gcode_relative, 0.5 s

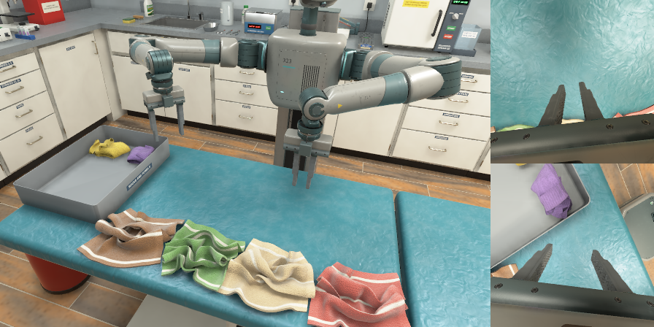R 520 -395 161, 0 0 -100, -76 65 0, 83. L 602 104 132, -1 0 -100, 1 100 0, 30. Base. Camera 1402 165 724, -79 -24 -56, -31 95 3

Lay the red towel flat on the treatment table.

T1 G91 G1 X0.5 Y1.8 Z0.5
T2 G91 G1 X0.4 Y1.8 Z-0.5
M100 (base) 16.5 97.8 -0.2
